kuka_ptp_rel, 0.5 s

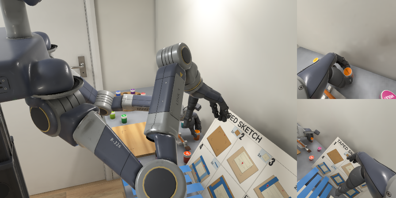R joints 58 75 -55 113 61 -101 38, 474 -257 304, 0 0 -100, 100 -1 0, 96, tips 15 -12 123, 21 106 124, 4 106 125, -13 107 122, -28 104 102. L joints -2 48 -46 52 -5 -64 89, 683 34 37, 25 -24 -94, -80 -60 -6, 26, tips 15 -25 125, 24 -66 126, 7 -66 126, -10 -40 66, -22 -39 60. Torso joints 614. Base. Camera 47 -776 673, 39 82 -41, 90 -44 -2

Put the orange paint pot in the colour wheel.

L: GRIP(8.7)
L: SET_thumb({thumb_x 1.9, thumb_y -13.1, thumb_z -4.2})
L: SET_index({index_x -0.5, index_y 4.8, index_z -2.4})
L: SET_middle({middle_x -0.6, middle_y 3.6, middle_z -2.0})
L: SET_ring({ring_x 0.0, ring_y -0.1, ring_z -3.0})
L: SET_little({little_x 1.2, little_y 0.3, little_z -2.3})
